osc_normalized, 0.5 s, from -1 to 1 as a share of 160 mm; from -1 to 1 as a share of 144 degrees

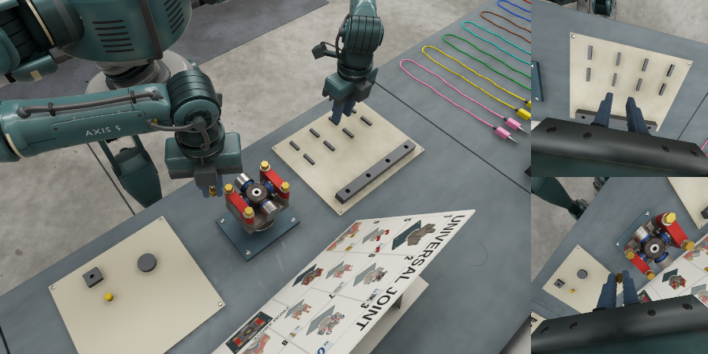R 451 -77 187, 1 0 -100, 53 85 0, 12. L 425 292 114, 0 1 -100, 2 100 1, 24. Base. Camera 761 -211 716, -43 35 -83, 62 78 1

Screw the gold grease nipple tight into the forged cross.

[0.139, 0.436, -0.164, 0.002, 0.000, 0.166, 0.85, 0.000, 0.000, 0.000, 0.000, 0.000, 0.000, 0.56, 0.000, 0.000, 0.000]
